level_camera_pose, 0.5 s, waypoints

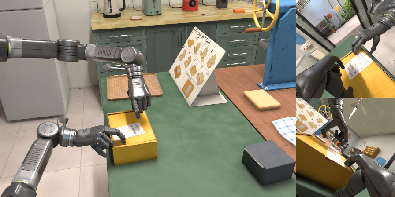R -142 630 780, 65 76 6, 76 -65 6, 78, tips 15 0 124, 23 93 125, 6 94 125, -10 40 66, -21 40 59. L -63 571 896, 1 100 -9, -21 9 97, 38, tips 15 -9 117, 16 -81 113, 6 -44 74, -10 -40 66, -21 -39 60. Base. Camera 688, -1 49 87, 100 3 0
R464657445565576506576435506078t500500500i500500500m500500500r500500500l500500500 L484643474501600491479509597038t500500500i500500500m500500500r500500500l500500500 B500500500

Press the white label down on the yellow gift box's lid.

R464661445561579505578438506064t500501500i500496500m500478499r500500499 L485645472501600491479509597025t501490489i501507494
